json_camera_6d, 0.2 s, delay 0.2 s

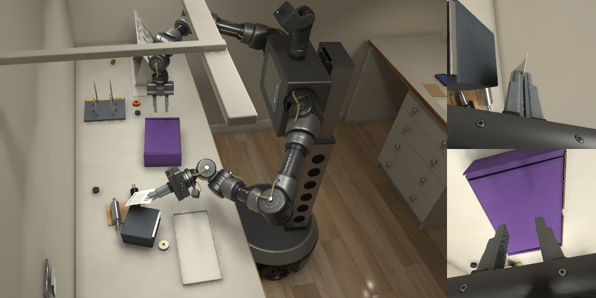R -270 -171 1860, -4 89 46, 99 -3 13, 36. L -247 164 1508, -88 43 -19, -29 -82 -50, 0. Base. Camera 1341, 7 -72 -69
{"right": {"position": [-0.270, -0.171, 1.860], "rotation": [-0.131, -0.463, 0.876, 0.991, -0.028, 0.134], "gripper": 0.036}, "left": {"position": [-0.247, 0.164, 1.508], "rotation": [0.374, 0.382, -0.845, -0.291, -0.817, -0.497], "gripper": 0.000}, "base": [0.000, 0.000, 0.000]}

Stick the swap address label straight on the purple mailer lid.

{"right": {"position": [-0.270, -0.170, 1.859], "rotation": [-0.131, -0.465, 0.876, 0.991, -0.029, 0.133], "gripper": 0.036}, "left": {"position": [-0.253, 0.094, 1.580], "rotation": [0.110, 0.377, -0.920, -0.256, -0.884, -0.392], "gripper": 0.000}, "base": [0.000, 0.000, 0.000]}
